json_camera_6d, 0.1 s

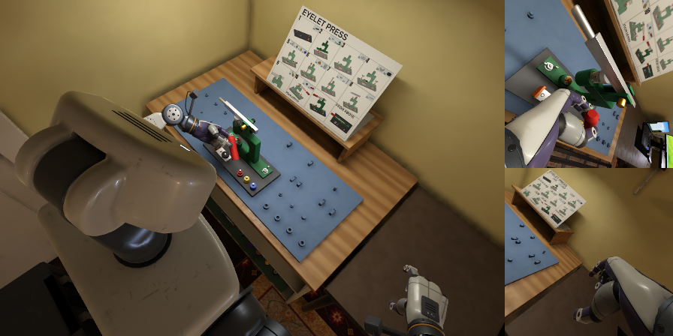R 348 280 654, 11 22 97, 46 -88 15, 48, tips 16 3 125, 15 90 126, 6 44 74, -10 40 66, -21 39 60. L -73 -84 980, 78 60 -21, -34 13 -93, 20, tips 15 -30 124, 23 -65 125, 6 -65 125, -10 -42 56, -22 -41 51. Base. Camera 961, 5 -52 -86
{"right": {"position": [0.348, 0.280, 0.654], "rotation": [-0.883, -0.426, 0.198, 0.457, -0.877, 0.149], "gripper": 0.048, "thumb": [0.016, 0.003, 0.125], "index": [0.015, 0.090, 0.126], "middle": [0.006, 0.044, 0.074], "ring": [-0.010, 0.040, 0.066], "little": [-0.021, 0.039, 0.060]}, "left": {"position": [-0.073, -0.084, 0.980], "rotation": [0.528, -0.793, -0.303, -0.344, 0.127, -0.930], "gripper": 0.020, "thumb": [0.015, -0.030, 0.124], "index": [0.023, -0.065, 0.125], "middle": [0.006, -0.065, 0.125], "ring": [-0.010, -0.042, 0.056], "little": [-0.022, -0.041, 0.051]}, "base": [0.000, 0.000, 0.000]}

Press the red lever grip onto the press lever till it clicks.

{"right": {"position": [0.348, 0.280, 0.654], "rotation": [-0.882, -0.426, 0.200, 0.457, -0.876, 0.152], "gripper": 0.048, "thumb": [0.016, 0.003, 0.125], "index": [0.016, 0.090, 0.126], "middle": [0.006, 0.044, 0.074], "ring": [-0.010, 0.040, 0.065], "little": [-0.021, 0.039, 0.060]}, "left": {"position": [-0.104, -0.139, 1.001], "rotation": [0.373, -0.908, -0.192, -0.358, 0.050, -0.932], "gripper": 0.005, "thumb": [0.019, -0.066, 0.107], "index": [0.021, -0.046, 0.118], "middle": [0.005, -0.047, 0.116], "ring": [-0.010, -0.042, 0.056], "little": [-0.021, -0.041, 0.051]}, "base": [0.000, 0.000, 0.000]}
